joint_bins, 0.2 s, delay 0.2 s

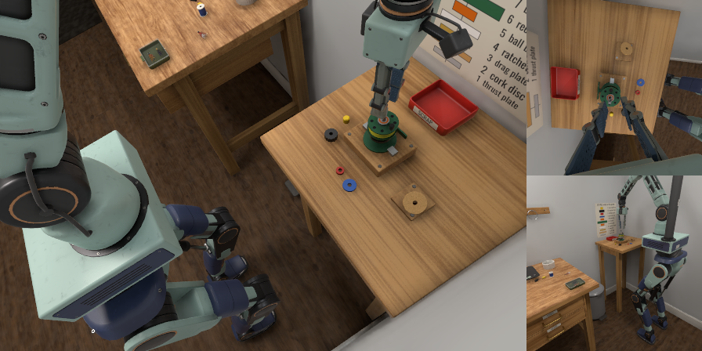R joints 2 32 -10 94 6 56 54, 542 -89 994, -1 -1 -100, -93 -37 1, 32. Torso joints 382. Base. Camera 243 -357 1479, 8 48 -87, 85 -50 -19

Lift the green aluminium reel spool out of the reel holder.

129 135 129 130 130 119 127 58 128 128 128 128
